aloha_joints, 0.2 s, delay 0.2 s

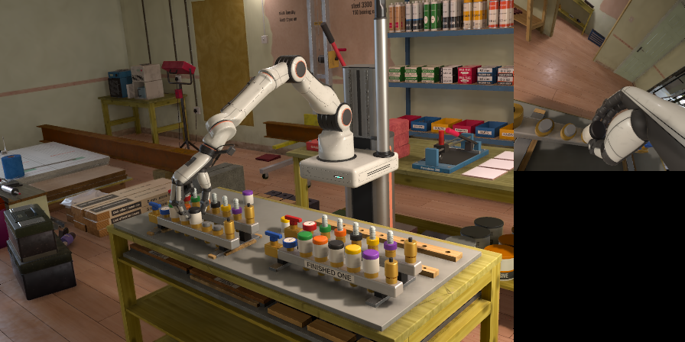R joints -4 43 73 -36 37 32, 848 16 126, -1 0 -100, 94 -34 -1, 32, tips 20 38 176, 34 93 178, 9 90 177, -14 61 80, -31 59 72. Torso joints 535. Base. Camera 1916 1473 742, -66 -70 -27, -71 70 -8
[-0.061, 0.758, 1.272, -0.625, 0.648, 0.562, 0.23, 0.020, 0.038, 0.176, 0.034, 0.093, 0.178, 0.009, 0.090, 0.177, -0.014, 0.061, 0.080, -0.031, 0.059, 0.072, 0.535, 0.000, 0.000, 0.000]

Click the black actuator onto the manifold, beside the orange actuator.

[-0.061, 0.756, 1.271, -0.623, 0.653, 0.554, 0.14, 0.020, 0.038, 0.176, 0.034, 0.092, 0.178, 0.009, 0.089, 0.177, -0.014, 0.061, 0.079, -0.030, 0.059, 0.072, 0.535, 0.000, 0.000, 0.000]
